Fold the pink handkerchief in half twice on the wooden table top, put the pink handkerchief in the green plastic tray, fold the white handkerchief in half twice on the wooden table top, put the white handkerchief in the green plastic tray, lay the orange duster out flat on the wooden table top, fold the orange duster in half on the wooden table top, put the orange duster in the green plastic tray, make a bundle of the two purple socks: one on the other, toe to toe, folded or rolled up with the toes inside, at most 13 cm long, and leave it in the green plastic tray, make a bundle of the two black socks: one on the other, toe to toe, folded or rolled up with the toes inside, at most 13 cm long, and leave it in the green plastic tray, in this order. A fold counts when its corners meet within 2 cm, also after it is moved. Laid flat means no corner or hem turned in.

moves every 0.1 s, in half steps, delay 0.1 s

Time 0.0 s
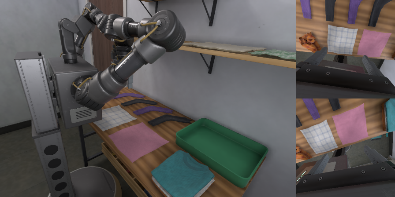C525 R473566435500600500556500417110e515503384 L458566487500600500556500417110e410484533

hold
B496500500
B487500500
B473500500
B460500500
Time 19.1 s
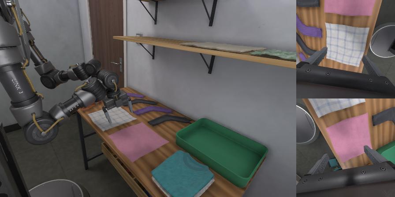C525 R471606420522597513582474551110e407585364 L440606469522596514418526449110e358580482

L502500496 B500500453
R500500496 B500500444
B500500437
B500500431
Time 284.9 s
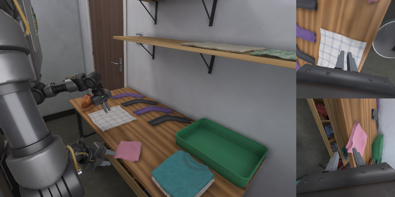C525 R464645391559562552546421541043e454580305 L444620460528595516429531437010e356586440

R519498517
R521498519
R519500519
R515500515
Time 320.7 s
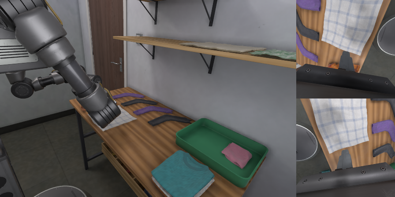C525 R445618456524593528570463561000e461575379 L414618492531593520430537439000e328586457

R498544500491500509500 L500542500493500510500
R498552500489500509500 L500552498491498511500
R498560500489500509500 L500560500491498513500
R500564500487500511500 L500564500489500515500
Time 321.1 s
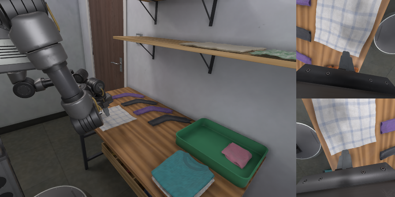C525 R445626457518596522572471563000e443582376 L414627491525596515428529437000e330586458

R500566498487500511500 L500562500491500513500
R500558498492500507500 L500556498493500510500
R498550500496500504500 L498550500
R500538500 L500538500498500502500
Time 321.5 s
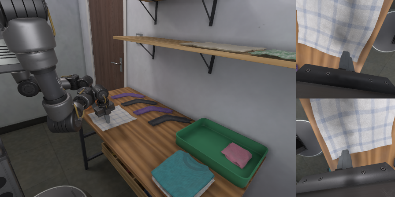C525 R445639456511598514574482565000e423585378 L414640491516598509426518435000e334585462

R500532500e457498511 L500530498
R500518500 L500518500
R498506500
hold
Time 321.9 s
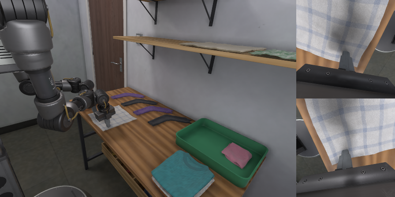C525 R444645456510598514574483565000e415585381 L414646491515598509426517435000e333585466

hold
R496502496 L494502496
R493502492 L491502491
R487502487 L483502487
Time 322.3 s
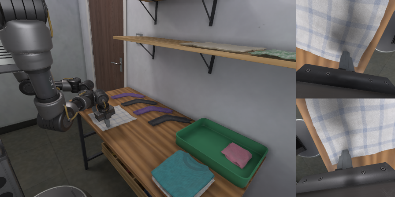C525 R444645456511598514574483565000e415585380 L414646491515598509426517435000e333585465

R483502485 L479502483
R479502481 L475502478
R477502479 L475502476
R477502481 L475502478
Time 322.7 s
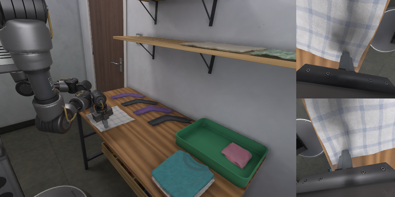C525 R441645453511598514574482565000e415585377 L410646488515598509426517435000e329586463

R481502483 L477502481
R483502487 L481502483
R487502489 L485502487
L490502493
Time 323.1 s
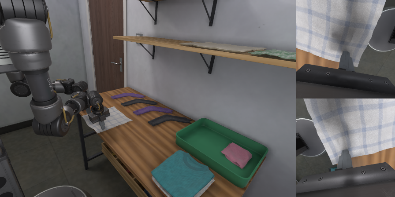C525 R438645450511598514574482565000e415586373 L406646484515598509426517435000e324586461

R496502496
hold
hold
hold
R500488498500500498510 L498490498504500500510
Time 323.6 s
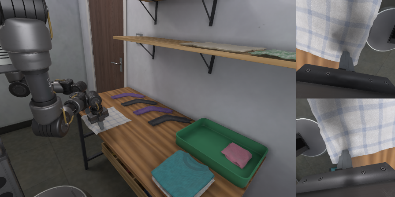C525 R436645449511598514574482565000e415586372 L405646483515598509426517435000e323586461

R498474500500500494508 L496476498506498498508
R498466502503500490500 L496468500508498497500
R496468498505502488503 L496468498510498495507
R491472489511502485500e592488496 L492470495517500489500
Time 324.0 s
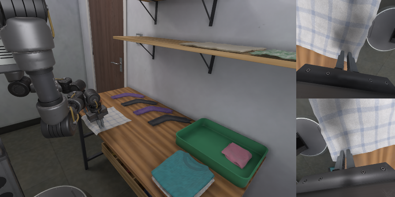C525 R436641449515598515573479565006e424586372 L404642483516598512427520435007e321586462

R485474487515500481517e606480503 L487472491519500481514
R479480487515498483500e605472523 L485480489515502481500
R481486487513500487500e594466542 L483488487511502485500
R477490490513500491500e586456566 L489490483509502485500
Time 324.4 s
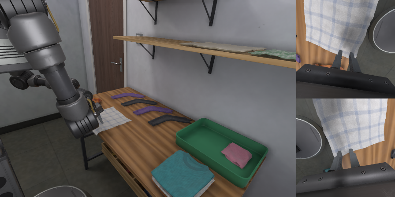C525 R433636447527593524570464562023e444582374 L402636482526594524430535438022e312580482

R485490487511500489508e589442586 L485492487511500487509
R487494483509500489500e572438597 L483498487509500489500e559436606
R493498484509500489500e544442595 L481502491509500489500e579438585
R487500485509500491500e518450593 L483504485509500489500e604442567
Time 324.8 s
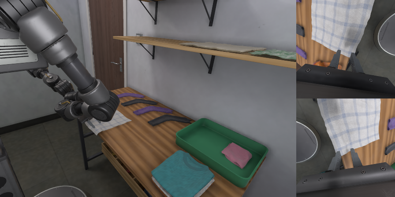C525 R431635444535589531566454559031e461572390 L400635479535589531434546441031e319568507

R487498489509500491500e505454584 L481502489509500491500e629440548
R487496491509500489500e506460563 L481502487509500491500
R491498491509500491500e512470535 L484502497508500493500
Re509486511 L492500501506500496500e571482489
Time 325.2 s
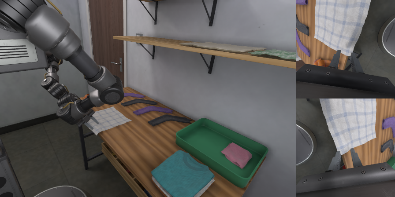C525 R429635442542583537562445555031e464562407 L396635477542583536438555444031e345555517

Le513512485
R496498500 Le487526483
Le481526481
Le479526481
